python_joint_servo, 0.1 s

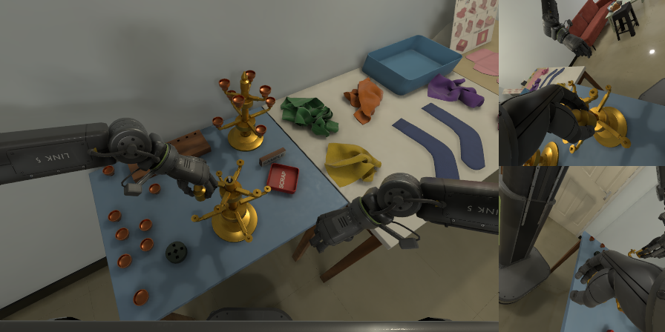R joints 78 71 -114 128 -81 42 116, 293 -181 182, 0 0 -100, -26 97 0, 20, tips 13 23 105, 20 56 105, 5 56 106, -8 34 55, -18 33 50. L joints 81 58 -102 119 -82 43 144, 397 118 241, 0 0 -100, -2 100 0, 22, tips 13 -21 104, 20 -55 105, 5 -56 106, -9 -35 47, -18 -35 43. Torso joints 871. Base. Head 0 54. Camera 126 0 731, 58 0 -81, 0 -100 0
right.servo_j([1.357, 1.240, -1.991, 2.233, -1.410, 0.731, 2.025])
right.gripper.move(0.020)
right.move_thumb(0.013, 0.023, 0.105)
right.move_index(0.020, 0.056, 0.105)
right.move_middle(0.005, 0.056, 0.106)
right.move_ring(-0.008, 0.034, 0.055)
right.move_little(-0.018, 0.033, 0.050)
left.servo_j([1.415, 1.009, -1.773, 2.083, -1.438, 0.756, 2.508])
left.gripper.move(0.022)
left.move_thumb(0.013, -0.021, 0.104)
left.move_index(0.020, -0.055, 0.105)
left.move_middle(0.005, -0.056, 0.106)
left.move_ring(-0.009, -0.035, 0.047)
left.move_little(-0.018, -0.035, 0.043)
torso.move(0.871)
base.move(0.000, 0.000, 0.000)
head.move(0.001, 0.950)

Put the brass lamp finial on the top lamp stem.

right.servo_j([1.357, 1.241, -1.991, 2.233, -1.409, 0.730, 2.024])
right.gripper.move(0.021)
right.move_middle(0.005, 0.056, 0.105)
left.servo_j([1.513, 0.876, -1.705, 2.047, -1.396, 0.831, 2.647])
left.gripper.move(0.007)
left.move_thumb(0.014, -0.036, 0.101)
left.move_index(0.019, -0.049, 0.103)
left.move_middle(0.005, -0.047, 0.103)
left.move_ring(-0.009, -0.036, 0.047)
head.move(0.003, 0.949)
